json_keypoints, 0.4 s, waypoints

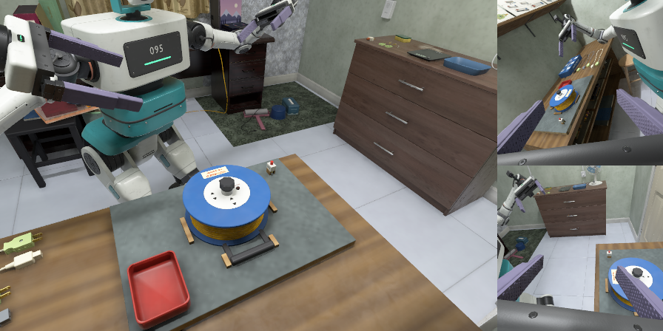R 380 -262 1077, 25 85 -45, 88 -40 -27, 128. L 323 272 1068, 12 -96 -26, -91 0 -42, 128. Base. Camera 850 -539 1282, -43 65 -62, 82 58 4
{"right": {"points": [349.7, -364.8, 1131.9, 315.5, -232.5, 1097.1, 445.1, -292.2, 1057.6]}, "left": {"points": [308.0, 386.9, 1098.6, 255.6, 271.6, 1036.6, 389.8, 272.0, 1099.1]}, "base": [0.0, 0.0, 0.000]}

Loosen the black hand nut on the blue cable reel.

{"right": {"points": [349.3, -364.6, 1131.9, 315.2, -232.3, 1097.1, 444.8, -292.1, 1057.8]}, "left": {"points": [307.8, 386.6, 1098.9, 255.2, 271.5, 1036.8, 389.3, 271.6, 1099.4]}, "base": [40.4, 3.7, 0.173]}
